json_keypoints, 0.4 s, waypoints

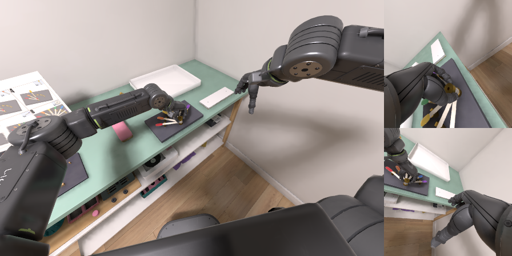R 421 -239 1074, 0 0 -100, 100 0 0, 81, tips 13 -10 103, 18 89 104, 3 90 105, -11 90 102, -24 88 86. L 568 -41 878, -1 0 -100, -58 81 1, 20, tips 15 -21 105, 20 -55 105, -1 -53 105, -9 -36 47, -18 -35 43. Base. Camera 129 -16 1333, 62 -12 -77, -18 -98 0
{"right": {"points": [420.8, -239.7, 1193.8, 370.3, -239.5, 1073.8, 470.9, -239.5, 1073.7], "thumb": [12.5, -10.4, 103.3], "index": [17.7, 89.0, 104.3], "middle": [3.3, 89.6, 105.3], "ring": [-10.5, 89.9, 102.2], "little": [-23.7, 87.8, 85.8]}, "left": {"points": [568.8, -40.9, 997.9, 556.2, -24.3, 878.0, 579.5, -57.0, 877.7], "thumb": [15.1, -21.0, 104.5], "index": [19.9, -54.9, 105.0], "middle": [-0.8, -52.6, 104.6], "ring": [-8.9, -36.0, 47.0], "little": [-18.2, -34.9, 42.6]}, "base": [0.0, 0.0, 0.000]}

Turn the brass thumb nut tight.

{"right": {"points": [420.9, -239.5, 1193.8, 370.4, -239.2, 1073.9, 471.0, -239.2, 1073.7]}, "left": {"points": [569.2, -40.4, 997.5, 553.2, -19.1, 877.7, 583.1, -61.1, 877.3], "thumb": [12.7, -17.0, 104.5], "index": [19.8, -59.9, 105.1], "middle": [2.7, -60.2, 105.2], "ring": [-8.8, -34.0, 51.9], "little": [-17.9, -32.9, 46.4]}, "base": [-0.1, 0.0, 0.000]}
